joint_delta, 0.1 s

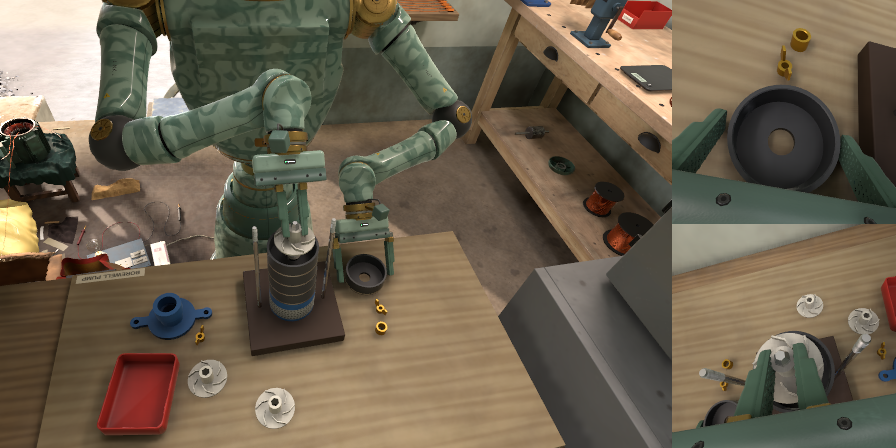R joints 76 10 -67 104 74 -130 -61, 554 -2 259, 70 0 -71, -1 -100 -1, 18. L joints 51 41 -79 113 30 -85 -75, 510 167 33, 72 0 -70, 0 -100 0, 102. Torso joints 328. Base. Camera 998 -91 782, -63 22 -74, 23 97 10

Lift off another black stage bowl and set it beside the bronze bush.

R550489528497583439531482 L504507509528521471504500 B500500500
